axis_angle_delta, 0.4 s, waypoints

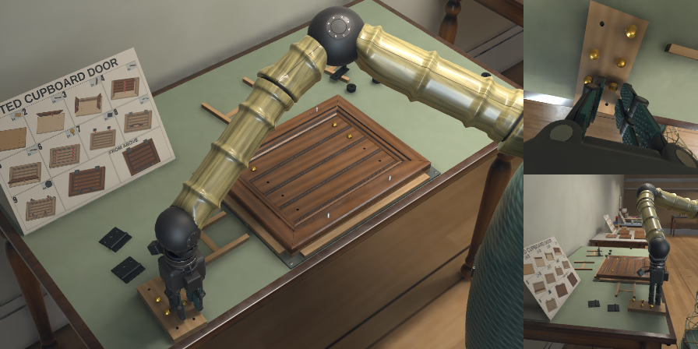R 727 172 40, 0 0 -100, -52 -86 0, 28. Base. Camera 200 982 1361, 29 -65 -70, -91 -41 1

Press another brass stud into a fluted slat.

position: 0.0 0.0 -0.2; rotation: 0.09 0.11 0.99 0.5; gripper: 0.7
base: 0.0 0.0 0.0
